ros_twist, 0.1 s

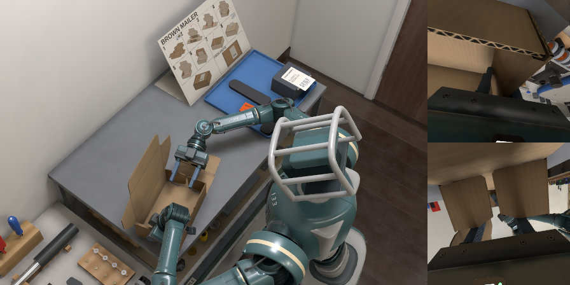R 465 7 78, -12 96 -24, -99 -12 -1, 59. L 463 202 34, 45 5 -89, -10 100 1, 27. Base. Camera -82 859 1666, 27 -53 -80, -88 -47 2

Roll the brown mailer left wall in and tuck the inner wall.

right_twist: {linear: {x: 0.000, y: 0.000, z: 0.000}, angular: {x: 0.00, y: 0.00, z: 0.00}}
right_gripper: {position: 0.060}
left_twist: {linear: {x: -0.003, y: -0.008, z: -0.039}, angular: {x: 0.00, y: 0.00, z: 0.00}}
left_gripper: {position: 0.013}
cmd_vel: {linear: {x: 0.000, y: 0.000}, angular: {z: 0.00}}
